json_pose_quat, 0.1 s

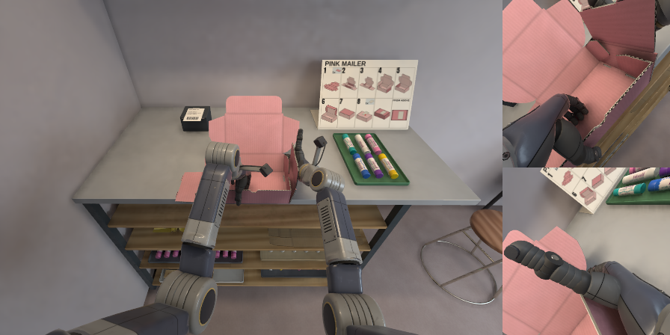R 721 -91 919, 51 83 -23, 71 -56 -43, 89, tips 122 3 26, 21 108 123, 5 106 125, -13 107 122, -32 105 102. L 604 30 872, -13 3 -99, -96 25 13, 62, tips 16 -6 124, 20 -86 125, 4 -80 125, -12 -76 122, -28 -78 109. Base. Head 0 42. Camera 116 -1 1427, 74 0 -67, 0 -100 0
{"right": {"position": [0.721, -0.091, 0.919], "rotation": [0.417, -0.754, -0.217, -0.458], "gripper": 0.089, "thumb": [0.122, 0.003, 0.026], "index": [0.021, 0.108, 0.123], "middle": [0.005, 0.106, 0.125], "ring": [-0.013, 0.107, 0.122], "little": [-0.032, 0.105, 0.102]}, "left": {"position": [0.604, 0.030, 0.872], "rotation": [0.042, 0.610, -0.789, -0.051], "gripper": 0.062, "thumb": [0.016, -0.006, 0.124], "index": [0.020, -0.086, 0.125], "middle": [0.004, -0.080, 0.125], "ring": [-0.012, -0.076, 0.122], "little": [-0.028, -0.078, 0.109]}, "base": [0.000, 0.000, 0.000], "head": [0.002, 0.734]}

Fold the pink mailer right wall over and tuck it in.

{"right": {"position": [0.704, -0.089, 0.925], "rotation": [0.405, -0.738, -0.233, -0.487], "gripper": 0.084, "thumb": [0.122, 0.005, 0.024], "index": [0.022, 0.102, 0.125], "middle": [0.004, 0.106, 0.125], "ring": [-0.013, 0.106, 0.122], "little": [-0.036, 0.102, 0.103]}, "left": {"position": [0.599, 0.030, 0.862], "rotation": [0.053, 0.608, -0.790, -0.068], "gripper": 0.058, "thumb": [0.015, -0.008, 0.124], "index": [0.021, -0.081, 0.125]}, "head": [0.003, 0.736]}
